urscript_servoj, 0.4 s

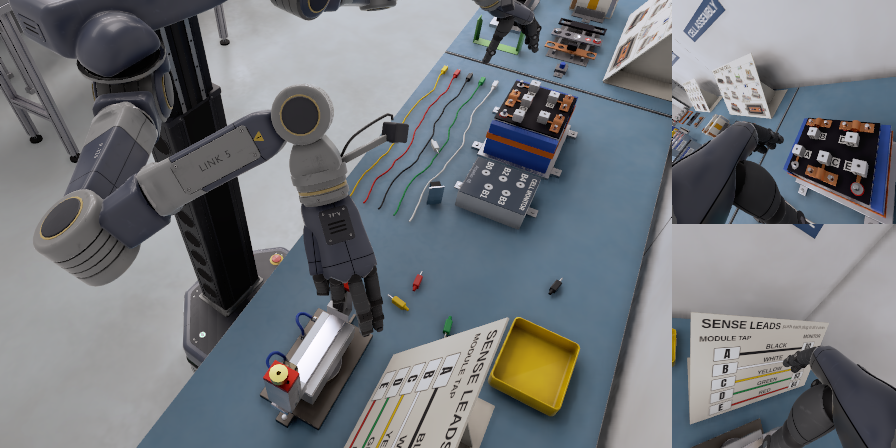R joints 47 92 -66 95 56 -104 75, 547 -263 318, 5 6 -100, 80 -60 0, 96, tips 15 -12 123, 24 105 124, 6 106 125, -10 40 67, -21 39 59. L joints 85 69 -65 104 39 -94 55, 441 509 232, 8 1 -100, -59 -81 -6, 96, tips 15 12 123, 21 -106 124, 4 -106 125, -13 -107 122, -28 -104 102. Torso joints 639. Base. Camera 754 -587 902, -38 52 -76, 81 59 -1
servoj([0.8148, 1.6116, -1.1451, 1.6548, 0.9860, -1.8109, 1.3169]) # right
rq_move(0) # right
set_thumb([0.015, -0.012, 0.123]) # right
set_index([0.024, 0.105, 0.124]) # right
set_middle([0.006, 0.106, 0.125]) # right
set_ring([-0.010, 0.040, 0.067]) # right
set_little([-0.021, 0.039, 0.059]) # right
servoj([1.4809, 1.2104, -1.1305, 1.8069, 0.6893, -1.6342, 0.9592]) # left
rq_move(0) # left
set_thumb([0.015, 0.012, 0.123]) # left
set_index([0.021, -0.106, 0.124]) # left
set_middle([0.004, -0.106, 0.125]) # left
set_ring([-0.013, -0.107, 0.122]) # left
set_little([-0.028, -0.104, 0.102]) # left
set_torso([0.639])
set_base([0.000, 0.000, 0.0000])

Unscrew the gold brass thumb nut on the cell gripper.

servoj([0.9010, 1.5871, -1.1702, 1.7461, 0.9334, -1.7900, 1.3344]) # right
set_middle([0.005, 0.106, 0.125]) # right
set_ring([-0.010, 0.040, 0.066]) # right
servoj([1.4806, 1.2124, -1.1285, 1.8086, 0.6911, -1.6369, 0.9598]) # left
set_torso([0.638])
